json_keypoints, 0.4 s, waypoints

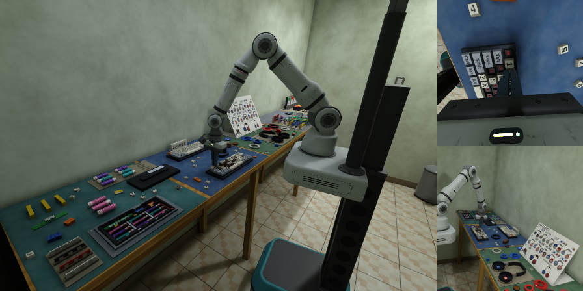R 506 176 47, -1 0 -100, 98 -17 -1, 2. Base. Camera 35 1050 523, 43 -83 -36, -88 -47 3
{"arm": {"points": [506.3, 176.5, 166.6, 494.9, 178.0, 46.6, 516.4, 174.3, 46.5]}, "base": [0.0, 0.0, 0.000]}

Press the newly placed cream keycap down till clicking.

{"arm": {"points": [507.0, 176.2, 158.7, 492.9, 178.6, 38.8, 518.4, 173.7, 38.5]}}
